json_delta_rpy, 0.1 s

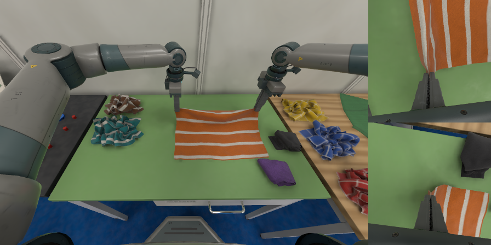R 643 -366 906, -1 0 -100, -100 -1 1, 3. L 639 35 907, 0 0 -100, -100 -1 0, 3. Base. Head 0 48. Camera 135 -2 1367, 67 0 -75, 0 -100 0

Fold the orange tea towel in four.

{"right": {"grip": 0.01}, "left": {"grip": 0.00}}
